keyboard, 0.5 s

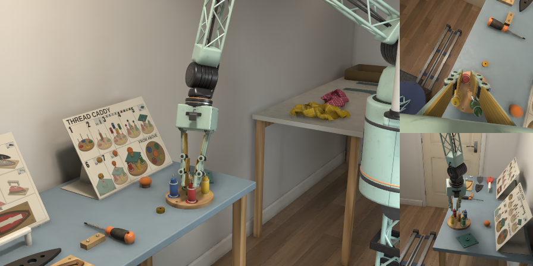R -34 617 1503, -11 94 -32, -94 0 33, 26. Base. Camera 713, 0 29 96, 100 1 0

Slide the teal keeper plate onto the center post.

> d4 r62 w37 k4 e1 j1 z19
